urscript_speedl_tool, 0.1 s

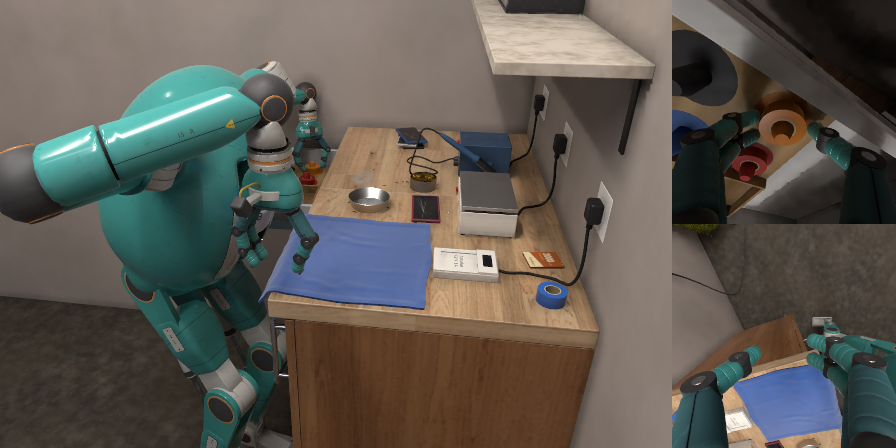R -92 439 710, 0 100 -1, -90 0 43, 50, tips 0 -34 145, 12 33 146, -12 33 146. L -86 721 1760, 8 98 -19, 93 0 36, 52, tips 0 35 146, 12 -34 146, -12 -34 147. Base. Camera 757, -1 47 88, 100 1 0

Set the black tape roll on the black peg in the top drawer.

speedl(in_tool([0.000, 0.000, 0.000, 0.00, 0.00, 0.00]), a=5) # right
rq_move(153) # right
set_thumb([0.000, 0.000, 0.000]) # right
set_index([0.000, 0.000, 0.000]) # right
set_middle([0.000, 0.000, 0.000]) # right
speedl(in_tool([0.000, 0.000, 0.000, 0.00, 0.00, 0.00]), a=5) # left
rq_move(139) # left
set_thumb([0.000, 0.000, 0.000]) # left
set_index([0.000, 0.000, 0.000]) # left
set_middle([0.000, 0.000, 0.000]) # left
set_base([0.000, 0.000, 0.00])
